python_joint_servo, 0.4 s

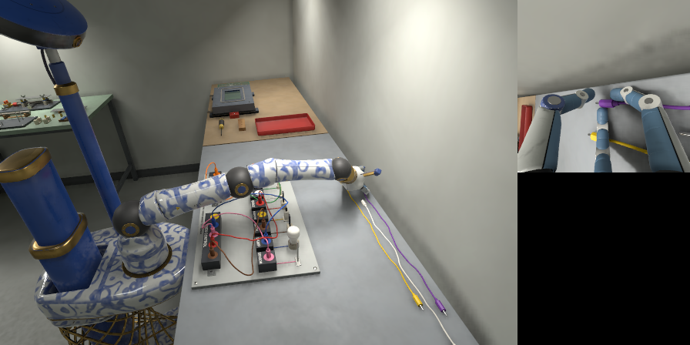R joints -7 73 -4 26 45 47 120, 849 207 18, 54 54 -65, -45 -46 -76, 27, tips 0 -24 146, 19 8 146, -19 8 146. Torso joints 432. Base. Camera 413 -753 702, 4 85 -52, 99 -9 -7
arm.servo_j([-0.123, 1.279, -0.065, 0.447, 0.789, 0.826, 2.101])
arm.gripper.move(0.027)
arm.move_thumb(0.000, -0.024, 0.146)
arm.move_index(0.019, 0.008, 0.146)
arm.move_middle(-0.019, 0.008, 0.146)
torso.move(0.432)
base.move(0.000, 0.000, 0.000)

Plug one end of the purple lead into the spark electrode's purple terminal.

arm.servo_j([-0.124, 1.289, -0.066, 0.436, 0.788, 0.827, 2.104])
arm.gripper.move(0.016)
arm.move_thumb(0.000, -0.019, 0.146)
arm.move_index(0.012, 0.009, 0.147)
arm.move_middle(-0.010, 0.007, 0.148)
